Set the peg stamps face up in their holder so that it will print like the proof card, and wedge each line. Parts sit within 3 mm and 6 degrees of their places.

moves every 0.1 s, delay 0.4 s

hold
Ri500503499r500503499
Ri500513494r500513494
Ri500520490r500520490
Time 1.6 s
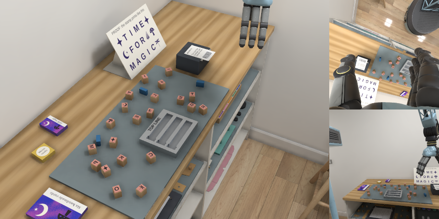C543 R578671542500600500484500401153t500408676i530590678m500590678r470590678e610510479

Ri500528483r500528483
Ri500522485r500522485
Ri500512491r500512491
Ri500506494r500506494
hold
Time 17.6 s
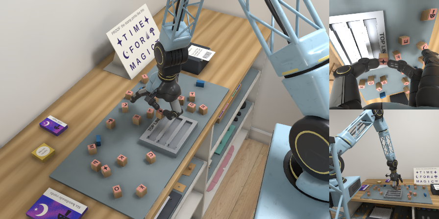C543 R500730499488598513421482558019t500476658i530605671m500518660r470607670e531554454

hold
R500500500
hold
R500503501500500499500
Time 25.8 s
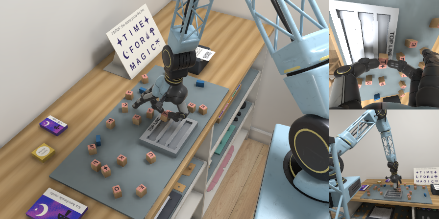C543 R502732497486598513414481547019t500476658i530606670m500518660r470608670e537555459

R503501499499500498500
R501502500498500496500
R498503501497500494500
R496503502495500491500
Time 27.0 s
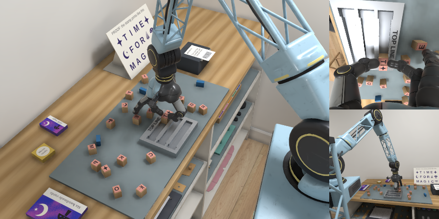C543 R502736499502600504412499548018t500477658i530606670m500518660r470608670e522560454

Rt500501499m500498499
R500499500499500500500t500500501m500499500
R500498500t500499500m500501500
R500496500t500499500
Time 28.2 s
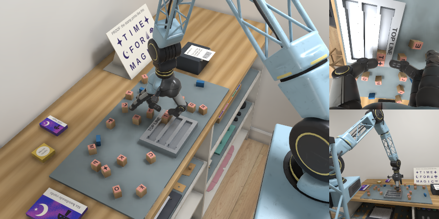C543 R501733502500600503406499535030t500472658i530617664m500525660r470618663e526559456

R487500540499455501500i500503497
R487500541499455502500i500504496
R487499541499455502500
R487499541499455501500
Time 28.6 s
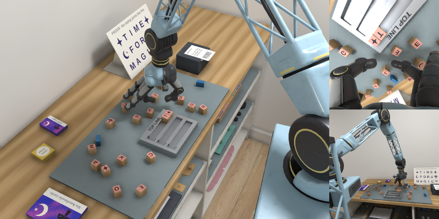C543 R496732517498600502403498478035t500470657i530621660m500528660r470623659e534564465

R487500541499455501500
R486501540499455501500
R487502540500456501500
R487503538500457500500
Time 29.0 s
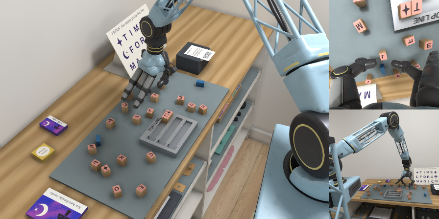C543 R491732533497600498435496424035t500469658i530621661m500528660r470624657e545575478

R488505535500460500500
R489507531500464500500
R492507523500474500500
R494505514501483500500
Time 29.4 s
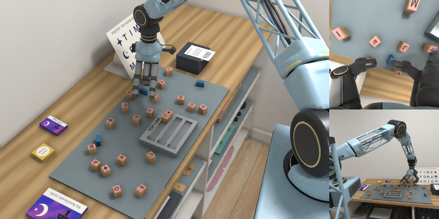C543 R486732550499600494493494400035t500469658i530621661m500528660r470625657e551590488

R497502507501492500500
hold
hold
hold
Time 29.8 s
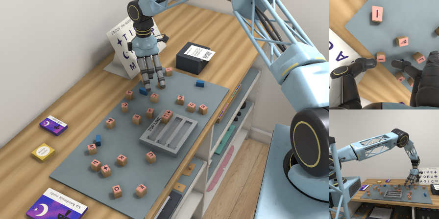C543 R482735561503600493537492408035t500469658i530621661m500528660r470625657e550607493

hold
hold
R498506498t500503500i500504496m500497500
R497512496499499499500t500505500m500495500
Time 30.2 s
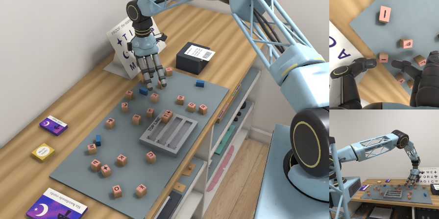C543 R482735562503600494542493409035t500469658i530621661m500528660r470625657e549609494

R497514496m500495500
R499510499t500504500m500495500
R500505500m500495500
Rt500503500m500495500
Rt500503500m500495500
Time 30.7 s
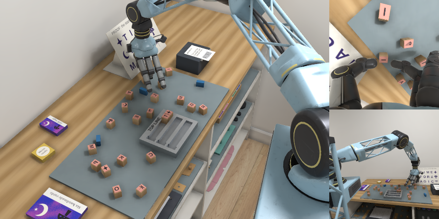C543 R481737561503600493542493409031t500471657i530620661m500526660r470625657e548610494

Rt500504500m500495500
Rt500500499i500504496m500498499r500499501
Rt500501498i500500499m500497497r500495504
Ri500498502r500493506
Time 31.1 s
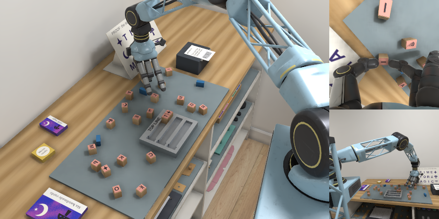C543 R481740561504600493542492410022t500475658i530620661m500520660r470625657e547613494

Rt500503499i500497502m500495498r500493506
R501497500i500498501r500492506
R501493499500502500500i500499501r500493505
R502485494500507500500
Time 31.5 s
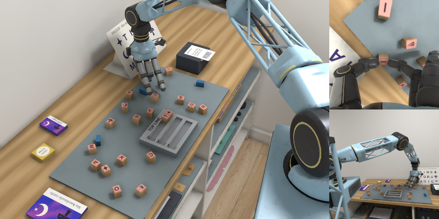C543 R481740561504600493542492410019t500476658i530619662m500518660r470623658e547612494

R503479487500514500500i500503498r500494504
R506474477499523500500
R509475468498532500500
R511480462498538501500r500497502
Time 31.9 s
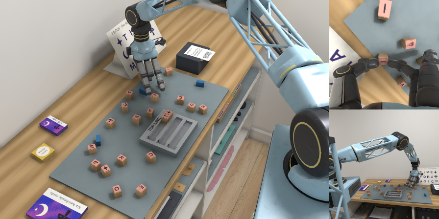C543 R481739561504600493541492409019t500476658i530611668m500517660r470614666e547611494

R511486460498542501500
R512493458497543501500
R511497458497543501500
R512500458497543502500
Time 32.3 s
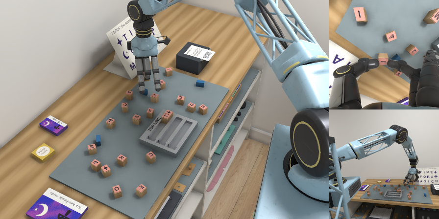C543 R483730553501600492513492401019t500476658i530614666m500517660r470608669e551597491

R511499458498543502500
R512500458498543502500
R511499457499542502500
R512500457499542502500
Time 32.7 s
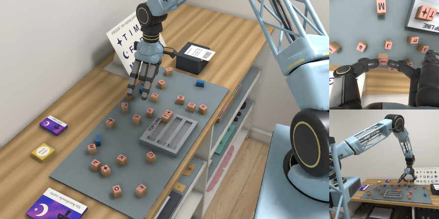C543 R487727536494599491455490411019t500476658i530614666m500517660r470607671e553579484

R511499457499542502500
R511500457500543502500
R510500458500542502500
R509500461500538501500
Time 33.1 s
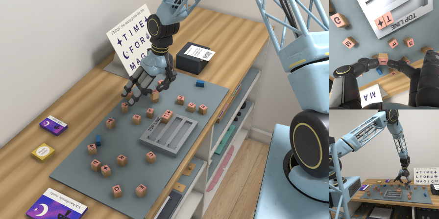C543 R492727520487599496413486453019t500476658i530614666m500517660r470607671e551565474

R508500468501532501500
R506502477501523500500
R504505485501515500500
R502510493500507500500
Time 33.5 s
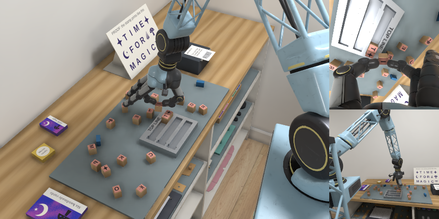C543 R496727503483598505402483511019t500476658i530614666m500517660r470607671e543555462

R501513498
R500511500
R500507500
hold
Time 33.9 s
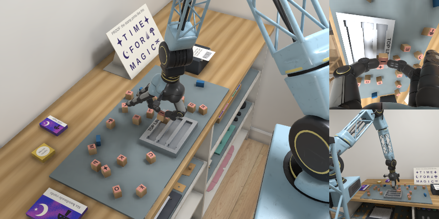C543 R499727493485598513413481545019t500476658i530614666m500517660r470607671e536551454

R500501500
hold
hold
hold
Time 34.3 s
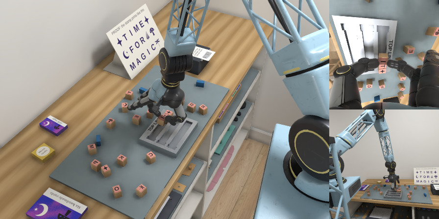C543 R499732492485598513414481547019t500476658i530614666m500517660r470607671e534554456

R501503501
R501505502501501500500
R501505502
R501502501
R502500500500500499500
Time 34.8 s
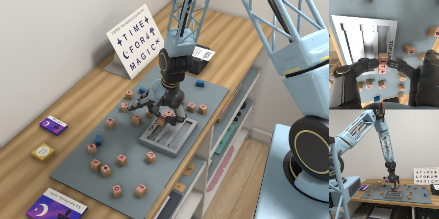C543 R499732492485598513414481547019t500476658i530614666m500517660r470607671e534554456

R503500499499500498500
R501502500498500496500
R498503501496500494500
R496503502495500491500
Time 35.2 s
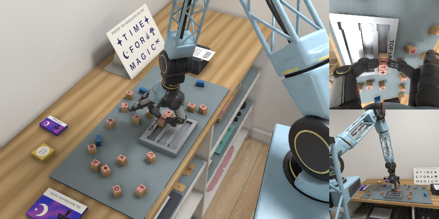C543 R500734493485598514414481547018t500476658i530614666m500517660r470607671e533555457

R495503503494500490500
R497503503496500492500e470510485
R499503504
R501503503
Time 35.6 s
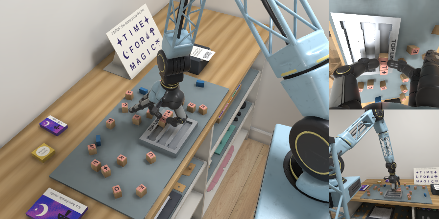C543 R500734493490599511413486548019t500476658i530614666m500517660r470606671e529556455

R501503502499500501500
hold
hold
hold
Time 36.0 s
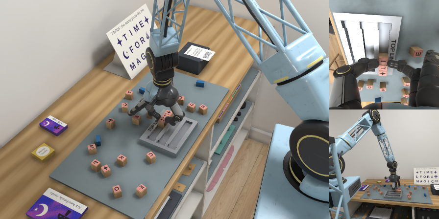C543 R499735494500600505412498548019t500476658i530614666m500517660r470606671e518560450

hold
hold
Rt500502499m500498499
R500499499t500499500m500499500
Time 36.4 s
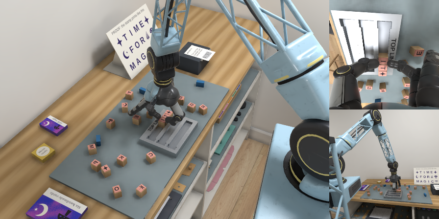C543 R500736495499600504412498548019t500476658i530614666m500517660r470606671e519560451

R500498500m500501500
R500496500
R498493499500503500500t500498500i500502499m500504500r500503498
R494491496500507500500t500495500i500506495m500507500r500510493
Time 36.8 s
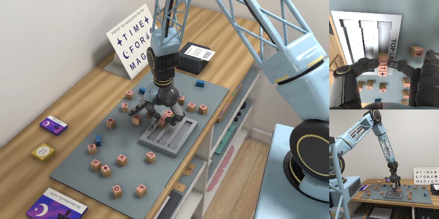C543 R500736494499600504412498548019t500476658i530614666m500517660r470606671e519560451

R485492492500516500500t500493500i500506495m500509500r500514490
R477494488499525500500t500495500i500509493r500513490
R468497484499534501500t500498500i500509492r500509493
R464499482500540500500i500505496m500502500r500505495
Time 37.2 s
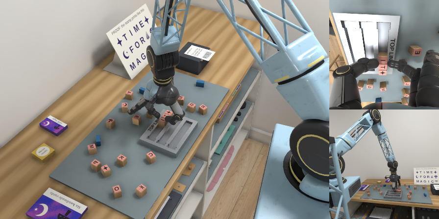C543 R499734494499600504414497550022t500475658i530614666m500520660r470608670e520559450

R461500480500543500500i500504497
R460500479500543500500
R460500480500544500500
R460500480501544500500i500501499r500503497
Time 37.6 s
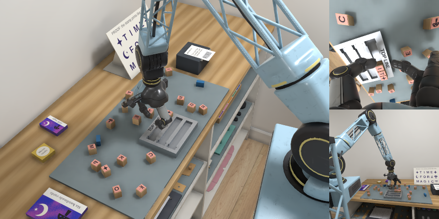C543 R489732489500600503439497579035t500469658i530622659m500527660r470623659e512559442

R460501479501543500500r500503497e464519451
R462501480501542500500r500503497e468520453
R463501481501542501500i500502498r500503497e471522456
R463502482500541501500r500504497e474523458
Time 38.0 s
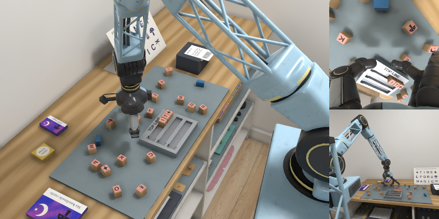C543 R473732481502600503497498600035t500470658i530623658m500528660r470619662e495563424

R463502481500540500500e477525461
R465504483501538500500e480526464
R467507483501537500500r500505496
R474507486500530500500i500503497r500505496
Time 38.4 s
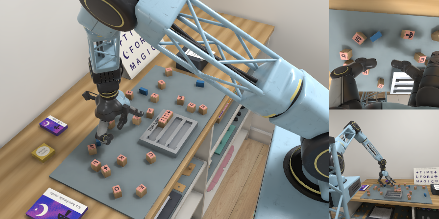C543 R458732473502600502554497584035t500470658i530623659m500528660r470616664e482572405

R482505491500520500500
R491502497500510500500
R497501499r500502498
hold
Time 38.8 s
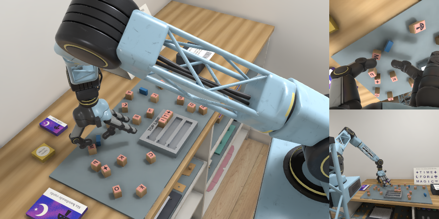C543 R444734465503600501589496545035t500470658i530623659m500528660r470621660e473582390

hold
R500506500t500501500i500502498m500499500r500502498
R500511500500499500500t500504500m500495500
R501513501t500505500
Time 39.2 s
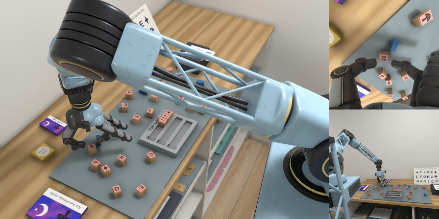C543 R440735464504600501595496532035t500470658i530622659m500528660r470623659e471587386

R501510501m500495500
Rt500503500m500495500
Rt500503500m500495500
Rt500503500m500495500
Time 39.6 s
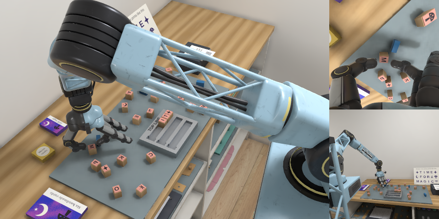C543 R440738464504600501594496533031t500471658i530622660m500526660r470622660e471588387

Rt500504500m500495500
R500500500t500500499m500498499
Rt500501498i500500499m500496497r500500499
Ri500497502r500497503
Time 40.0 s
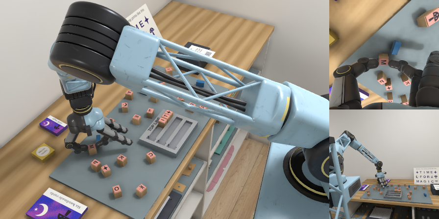C543 R440740464504600501594496533022t500475658i530621660m500520660r470622660e470589388

R500500500t500503499i500496503m500495498r500496504
R500497500i500498502m500496499r500497503
R501493500500498500500r500496503
R506486502500493500500i500501499
R513480505500486499500r500497502
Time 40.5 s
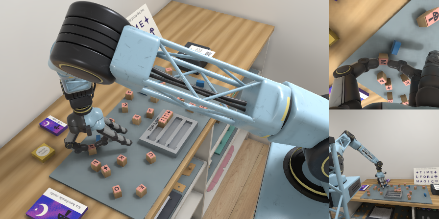C543 R440740464504600501594496533019t500476657i530618663m500518659r470619662e470589388

R522475509501475499500
R529476512501466498500i500497502r500497502
R534480514501460497500i500496503r500497502e519468515
R537487515502457497500e519471519
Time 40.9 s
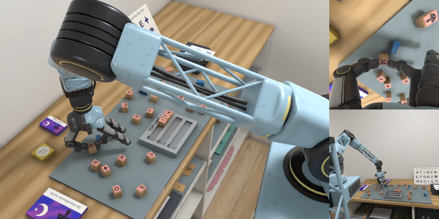C543 R441737464504600501593496537019t500476658i530614666m500518660r470615665e471587388

R537494514502456498500
R537498514502457498500r500498501
R536499515503458498500i500501499
R535499514503459499500
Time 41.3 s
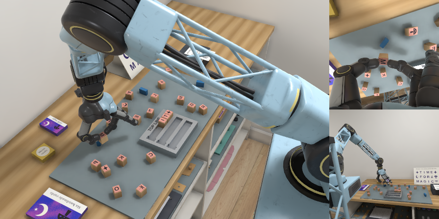C543 R452728469505600504569493573019t500476658i530612667m500518660r470611668e478574393

R533499512503463499500i500501499r500497501
R530499511502467500500i500498501r500497502
R527500510502470500500
R525500510502472500500i500497502
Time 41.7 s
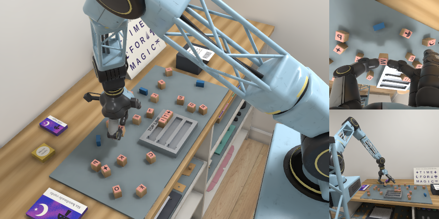C543 R467727475503599511514489598019t500476658i530610669m500518660r470609669e488563405

R523502509501474500500i500497502
R522503509501475501500
R522504509501476501500
R522505509501476501500
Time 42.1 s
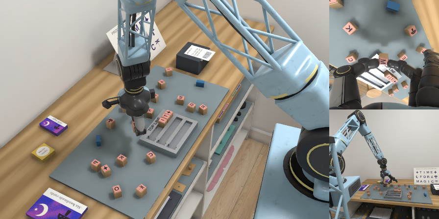C543 R479726480498599515466485593019t500476658i530609669m500518660r470606671e501555422

R520508508501477501500
R519510508501479501500
R516508507501483501500
R511505505500488501500
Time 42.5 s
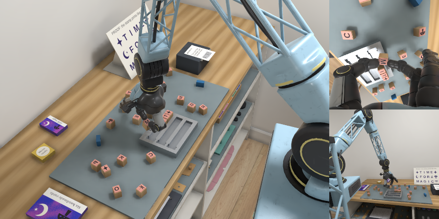C543 R488728483492599515435483574019t500476658i530607671m500518660r470606671e515552437

R505503501
hold
hold
R501500500500500501500
